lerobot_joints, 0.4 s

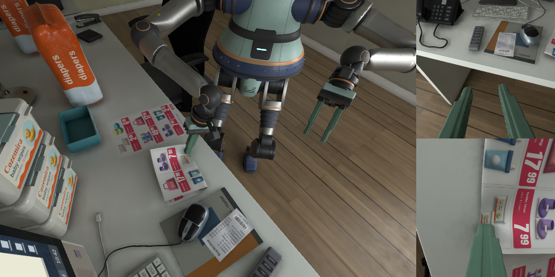R joints 78 32 -97 91 -117 86 31, 497 -196 16, 18 -26 -95, 52 -79 32, 0. L joints 65 62 -68 131 -138 61 52, 494 166 188, 73 -29 -61, -37 -93 -1, 35. Torso joints 279. Camera 944 -69 645, -63 -8 -77, -18 98 4
{"right_j1.pos": 78.1, "right_j2.pos": 31.6, "right_j3.pos": -97.3, "right_j4.pos": 91.1, "right_j5.pos": -117.3, "right_j6.pos": 85.5, "right_j7.pos": 30.7, "right_grip.pos": 0, "left_j1.pos": 65.1, "left_j2.pos": 61.8, "left_j3.pos": -68.4, "left_j4.pos": 130.7, "left_j5.pos": -138.5, "left_j6.pos": 61.3, "left_j7.pos": 52.0, "left_grip.pos": 44, "t1.pos": 279.3}

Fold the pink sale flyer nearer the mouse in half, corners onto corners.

{"right_j1.pos": 76.9, "right_j2.pos": 31.1, "right_j3.pos": -97.9, "right_j4.pos": 89.5, "right_j5.pos": -118.0, "right_j6.pos": 84.1, "right_j7.pos": 30.3, "right_grip.pos": 0, "left_j1.pos": 65.2, "left_j2.pos": 61.5, "left_j3.pos": -68.5, "left_j4.pos": 130.3, "left_j5.pos": -138.3, "left_j6.pos": 61.3, "left_j7.pos": 51.9, "left_grip.pos": 44, "t1.pos": 278.7}
